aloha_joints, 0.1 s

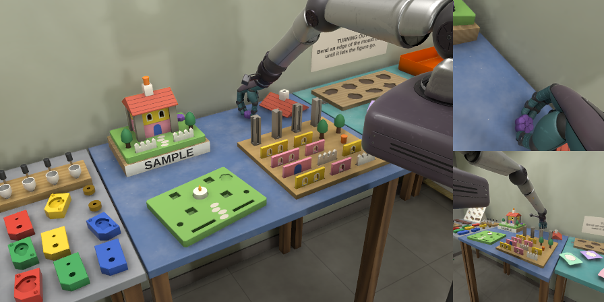R joints 13 95 -15 34 57 22 -54, 770 -181 11, 0 0 -100, 100 -3 0, 25, tips 15 25 125, 23 65 126, 6 65 126, -10 40 61, -21 39 55. Torso joints 861. Base. Camera -181 748 671, 64 -56 -52, -67 -74 -4
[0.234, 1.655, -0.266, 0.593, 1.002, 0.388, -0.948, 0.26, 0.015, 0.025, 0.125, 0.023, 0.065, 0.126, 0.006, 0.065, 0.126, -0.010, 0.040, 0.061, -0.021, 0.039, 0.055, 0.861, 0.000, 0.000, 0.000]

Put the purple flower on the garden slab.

[0.220, 1.520, -0.147, 0.807, 1.029, 0.314, -1.112, 0.11, 0.016, 0.033, 0.123, 0.023, 0.061, 0.125, 0.006, 0.061, 0.125, -0.010, 0.040, 0.059, -0.021, 0.040, 0.053, 0.861, 0.000, 0.000, 0.000]
